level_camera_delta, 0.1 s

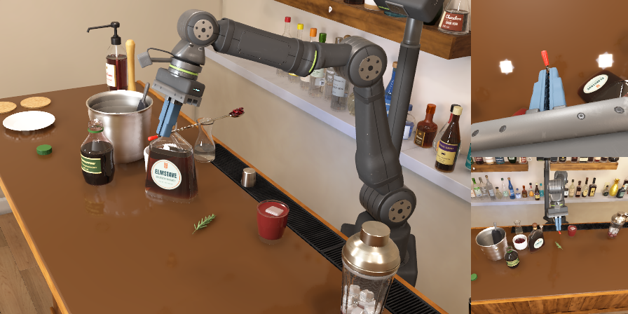R -128 497 1118, -29 92 -25, -66 0 75, 4. Camera 747, 2 44 90, 100 -4 0

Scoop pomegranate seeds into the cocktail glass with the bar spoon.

R521522463501498498496
